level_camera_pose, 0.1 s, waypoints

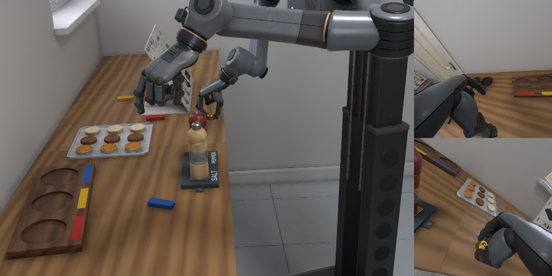R -25 678 1717, 0 100 1, -97 -1 26, 18, tips 17 29 124, 25 63 125, 6 64 124, -14 43 56. L -119 388 1058, -12 98 17, 77 -1 63, 46, tips 17 -4 124, 27 -88 125, 6 -44 75, -13 -40 66. Base. Camera 1610, -2 41 91, 100 6 0
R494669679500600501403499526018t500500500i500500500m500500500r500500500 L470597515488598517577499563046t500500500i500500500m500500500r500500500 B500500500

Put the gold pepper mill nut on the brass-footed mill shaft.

R488664672499600501400499503004t501513497i499492498m500494498r500499501 L470597514488598517578498562046r500500499
